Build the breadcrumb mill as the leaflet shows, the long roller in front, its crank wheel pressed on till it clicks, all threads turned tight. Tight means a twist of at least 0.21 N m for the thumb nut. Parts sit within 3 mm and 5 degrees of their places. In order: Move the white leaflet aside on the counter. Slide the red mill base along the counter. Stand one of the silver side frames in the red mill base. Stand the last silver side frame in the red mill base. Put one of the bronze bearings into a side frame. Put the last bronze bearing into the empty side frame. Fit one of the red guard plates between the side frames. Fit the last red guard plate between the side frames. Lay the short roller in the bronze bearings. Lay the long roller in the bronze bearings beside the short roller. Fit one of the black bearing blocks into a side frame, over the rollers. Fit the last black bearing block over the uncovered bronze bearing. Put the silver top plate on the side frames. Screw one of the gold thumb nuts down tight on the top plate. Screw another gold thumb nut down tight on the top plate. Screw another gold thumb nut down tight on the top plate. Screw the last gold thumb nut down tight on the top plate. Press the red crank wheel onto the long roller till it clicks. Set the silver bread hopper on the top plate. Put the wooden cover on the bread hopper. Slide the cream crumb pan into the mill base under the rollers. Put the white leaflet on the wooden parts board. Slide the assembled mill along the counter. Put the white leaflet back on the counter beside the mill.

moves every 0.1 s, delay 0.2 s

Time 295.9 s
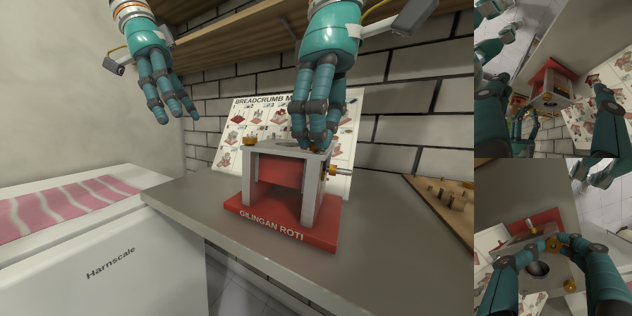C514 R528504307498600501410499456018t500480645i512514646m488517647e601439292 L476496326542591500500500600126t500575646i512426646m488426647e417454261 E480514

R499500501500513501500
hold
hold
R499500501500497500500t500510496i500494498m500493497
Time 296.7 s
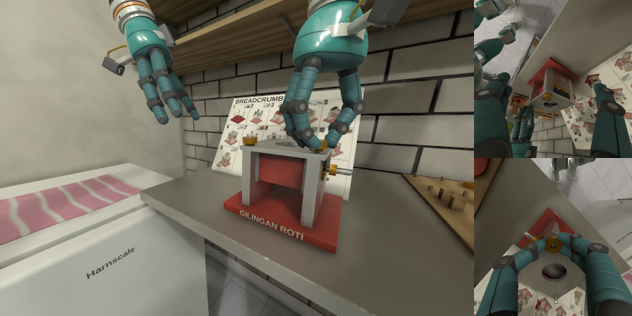C514 R528504307498600500403498474021t500479646i512516647m488518647e601437291 L476496326542591500500500600126t500575646i512426646m488426647e417454261 E480514

R499499500500450501500t500496500i500504500m500505500
R500500500500443501500t500495500i500508500m500506500e501504501
R500500500501442500500
R500500500501441500500t500499500
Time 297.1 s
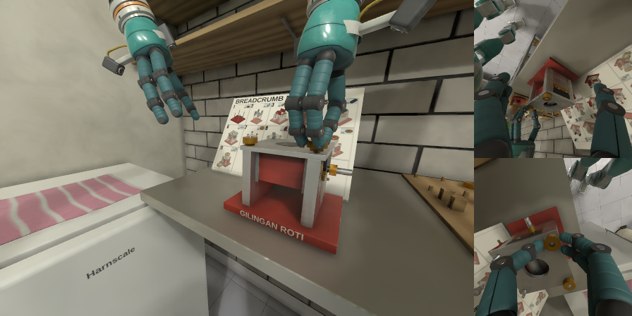C514 R528503307497600500445499417031t500474646i512521647m488523647e602439292 L476496326542591500500500600126t500575646i512426646m488426647e417454260 E480514

R500501500500441500500t500501500
R500500500500441500500e500504502
R500500500500441500500
R500500500500441500500
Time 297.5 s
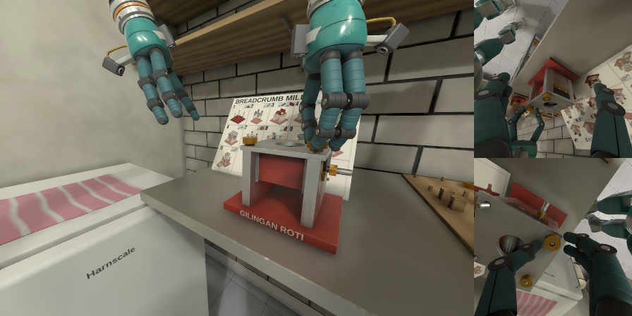C514 R527503307497600501518501402033t500474646i512524647m488524647e602441293 L476496326542591500500500600126t500575646i512426646m488426647e417454261 E480514

R500500500500441500500e501503501
R500500500500442500500
R500500500500441501500
R500500500500442501500
